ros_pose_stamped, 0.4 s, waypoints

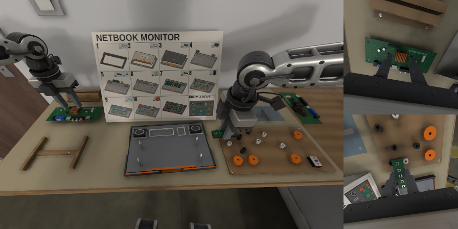R 382 -146 905, 0 -1 -100, -99 -13 0, 23. L 469 406 906, 0 0 -100, 9 -100 0, 41. Base. Head 4 47. Camera 120 5 1255, 68 4 -73, 7 -100 0
right_pose: {position: {x: 0.3820, y: -0.1460, z: 0.9051}, orientation: {x: 0.750, y: -0.661, z: 0.001, w: 0.003}}
right_gripper: {position: 0.0227}
left_pose: {position: {x: 0.4689, y: 0.4060, z: 0.9063}, orientation: {x: 0.999, y: 0.047, z: 0.002, w: 0.001}}
left_gripper: {position: 0.0410}
base: {forward: 0.0000, left: 0.0000, turn_left: 0.000}
head: {pan: 0.066, tilt: 0.821}

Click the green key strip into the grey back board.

right_pose: {position: {x: 0.3896, y: 0.0007, z: 0.9094}, orientation: {x: 0.756, y: -0.655, z: 0.002, w: -0.001}}
right_gripper: {position: 0.0128}
left_pose: {position: {x: 0.4688, y: 0.4061, z: 0.9060}, orientation: {x: 0.999, y: 0.047, z: 0.002, w: 0.002}}
